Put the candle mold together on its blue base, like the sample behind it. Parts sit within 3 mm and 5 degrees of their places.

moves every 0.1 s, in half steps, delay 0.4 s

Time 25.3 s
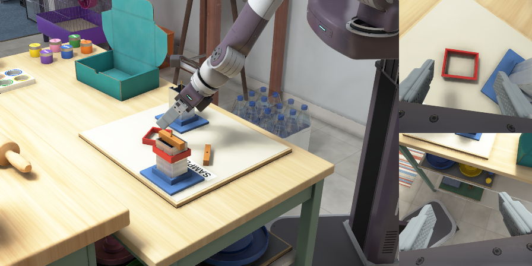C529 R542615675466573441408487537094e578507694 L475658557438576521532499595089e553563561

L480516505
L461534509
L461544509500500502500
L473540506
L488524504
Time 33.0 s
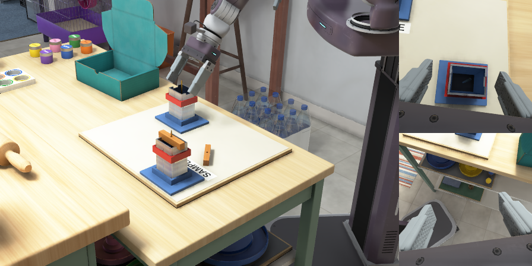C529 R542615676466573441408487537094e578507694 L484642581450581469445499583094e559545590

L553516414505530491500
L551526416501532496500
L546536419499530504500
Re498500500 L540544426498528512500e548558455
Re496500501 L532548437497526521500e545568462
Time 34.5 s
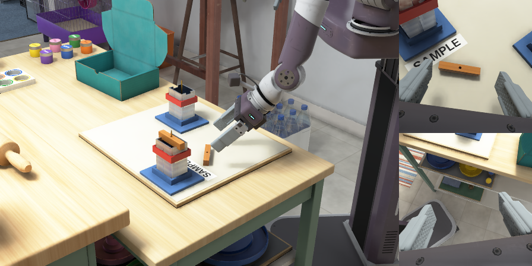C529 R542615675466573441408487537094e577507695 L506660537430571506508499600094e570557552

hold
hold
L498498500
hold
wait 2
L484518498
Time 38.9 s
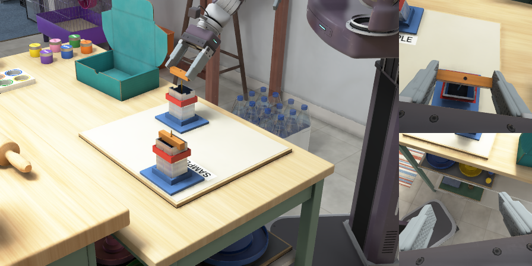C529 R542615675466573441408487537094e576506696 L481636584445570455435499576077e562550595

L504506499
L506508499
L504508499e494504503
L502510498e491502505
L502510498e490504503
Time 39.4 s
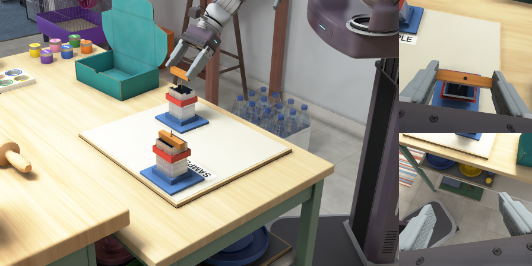C529 R542615676466573441408487537094e576506696 L482637584446571455435499576077e562550595

L502510498e494508503
L502510500e496510503
L502510500e496510503
L502510500e494508503
L502510498
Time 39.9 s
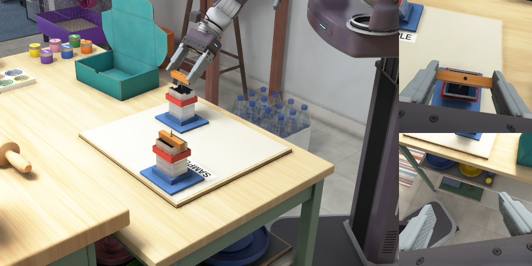C529 R542615676466573441408487537094e576506696 L482640584446571455435499576077e561551596

L502510498
L502510500
L502510500
L502510500e493506505
L502510500e491504505
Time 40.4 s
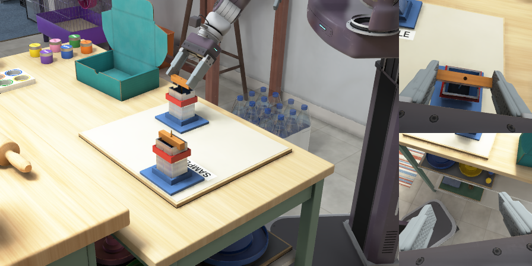C529 R542615675466573441408487537094e576506696 L482643584446571455435499576077e560553596

L502510500e493504505
L502510498e494508503
L502508498e496508503
L502506500e498508502
L502498500
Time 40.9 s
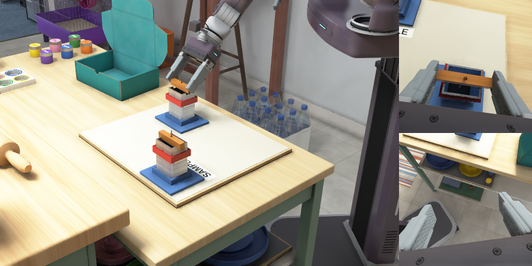C529 R542615675466573441408487537094e576506696 L482646584446571455435499576077e558555597

hold
hold
hold
hold
hold
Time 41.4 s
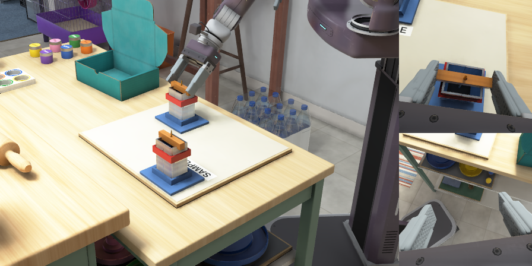C529 R542615675466573441408487537094e576506696 L482647584445571455435499576077e558555597

L502498498500498500517
hold
hold
hold
hold
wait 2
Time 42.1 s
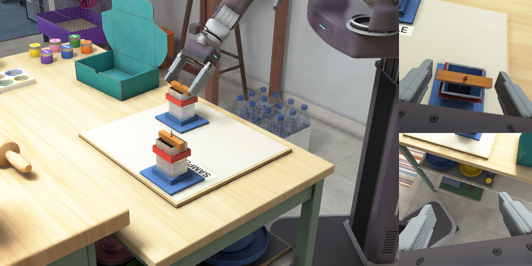C529 R542615676466573441408487537094e576506696 L482647584446571454435499576094e558555597

hold
L504498499
hold
L504498497
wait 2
L511476507
L520454515
L536434529
L552428539498500500500
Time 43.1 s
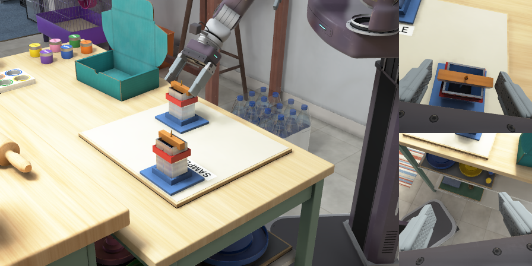C529 R542615675466573441408487537094e576506696 L482647584446571454435499576094e558555597

L561426546
Re502500500 L561432546e543438516
L552442539e536448513
Re500498502 L538454529e527460508
L522474515
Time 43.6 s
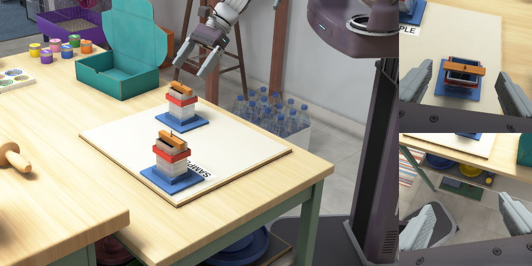C529 R542615675466573441408487537094e576506696 L490633591445570454435499576094e568542599

L509490505
hold
hold
hold
hold
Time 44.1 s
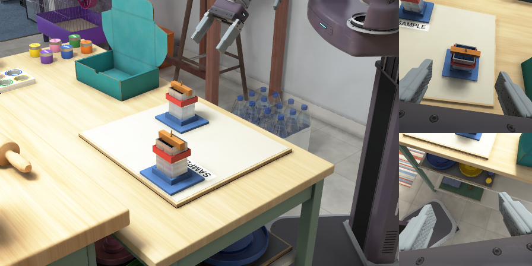C529 R542615676466573441408487537094e576506696 L500622599445570454435499576094e574534600

hold
hold
hold
hold
hold
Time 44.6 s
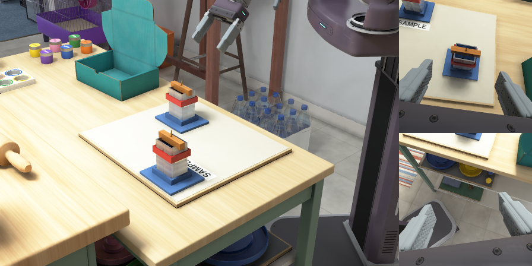C529 R542615676466573441408487537094e576506696 L500622599446570454435499576094e574534601

hold
hold
hold
hold
hold
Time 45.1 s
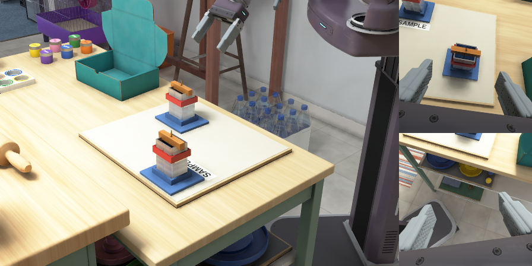C529 R542615676466573441408487537094e576506696 L500622599446570454435499576094e574534601

done
